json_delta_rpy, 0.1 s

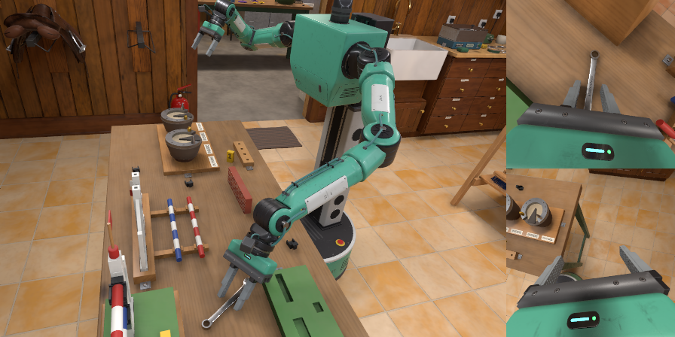R 456 -412 267, 56 12 -82, 20 -98 0, 110. L 789 668 18, 57 24 -79, 39 -92 0, 39. Base. Camera 1030 1105 698, -43 -72 -55, -88 46 9

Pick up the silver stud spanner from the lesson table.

{"left": {"position": {"x": 0.2, "y": 0.2, "z": -2.4}}}
